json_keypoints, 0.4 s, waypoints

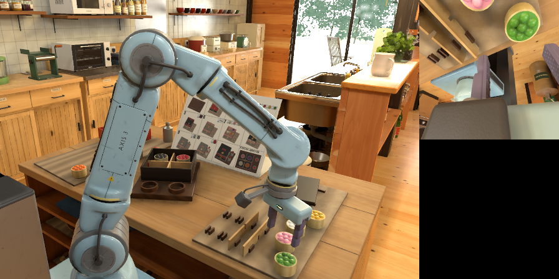R 317 -285 111, 2 9 -100, -33 -94 -9, 61. Base. Camera -305 -529 563, 77 53 -36, 57 -82 2
{"arm": {"points": [314.4, -295.7, 230.6, 330.3, -247.3, 114.6, 303.4, -323.7, 107.5]}, "base": [0.0, 0.0, 0.000]}

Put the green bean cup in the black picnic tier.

{"arm": {"points": [315.5, -301.9, 198.8, 328.8, -263.2, 78.9, 301.2, -339.6, 78.7]}}
